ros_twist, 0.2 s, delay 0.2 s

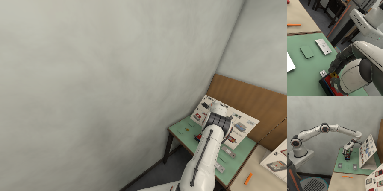R 409 -472 63, -4 2 -100, -77 64 4, 11, tips 14 51 175, 34 79 176, 10 89 179, -14 61 79, -31 59 72. Base. Camera 28 138 840, 82 -14 -56, -17 -99 0

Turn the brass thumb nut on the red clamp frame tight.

twist: {linear: {x: 0.000, y: 0.000, z: 0.004}, angular: {x: 0.00, y: 0.00, z: 0.00}}
gripper: {position: 0.013}
thumb: {thumb_x: -0.019, thumb_y: -0.045, thumb_z: 0.011}
index: {index_x: 0.005, index_y: 0.021, index_z: 0.005}
middle: {middle_x: 0.004, middle_y: 0.035, middle_z: 0.013}
ring: {ring_x: 0.000, ring_y: 0.000, ring_z: 0.000}
little: {little_x: 0.000, little_y: 0.000, little_z: 0.000}
cmd_vel: {linear: {x: 0.000, y: 0.000}, angular: {z: 0.00}}
